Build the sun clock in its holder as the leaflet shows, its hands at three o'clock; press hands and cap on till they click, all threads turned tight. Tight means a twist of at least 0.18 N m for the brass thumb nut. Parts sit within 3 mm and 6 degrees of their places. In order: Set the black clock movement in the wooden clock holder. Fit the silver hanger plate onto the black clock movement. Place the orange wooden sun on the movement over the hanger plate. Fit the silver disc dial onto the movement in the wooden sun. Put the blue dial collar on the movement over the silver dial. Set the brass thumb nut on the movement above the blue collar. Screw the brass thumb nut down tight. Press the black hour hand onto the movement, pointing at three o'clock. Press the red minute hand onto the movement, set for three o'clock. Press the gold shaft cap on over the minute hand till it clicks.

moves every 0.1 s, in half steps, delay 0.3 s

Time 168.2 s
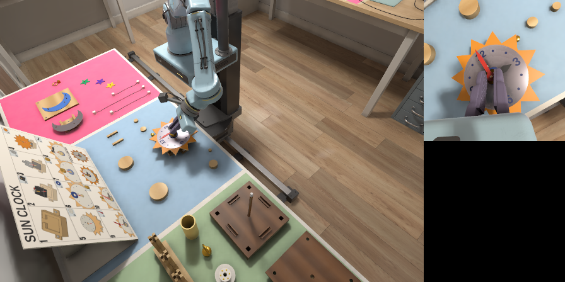C552 R454664394432571482473498596012e480582470

R500506500500500500510
R501506502
hold
hold
R500498500
R499494503
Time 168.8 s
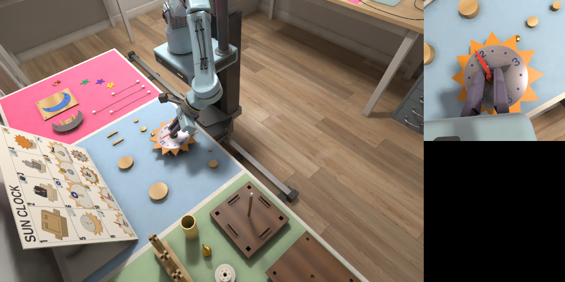C552 R454665394432571482473498596022e480583470

R498486505500500500506
R499470503
R501456502
R501468502
R498488501
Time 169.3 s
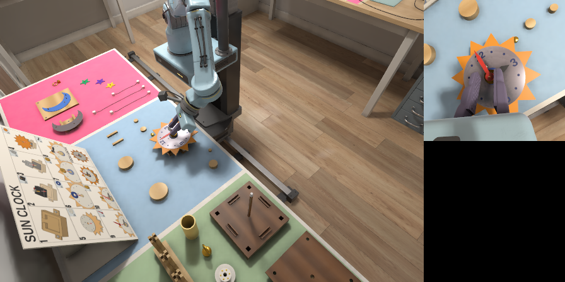C552 R453662395432571482473498596028e480580472

hold
R500500500
hold
hold
hold
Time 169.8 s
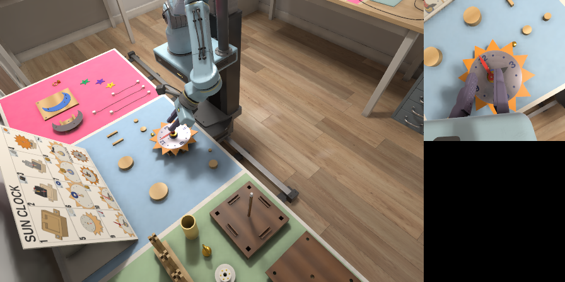C552 R453657395432571482473498596028e479578473

R480498504504476494500
R462498507510454487503
R451498511509444485503
R457506511507440486500
R459508510504440490500
R457508511503442492500
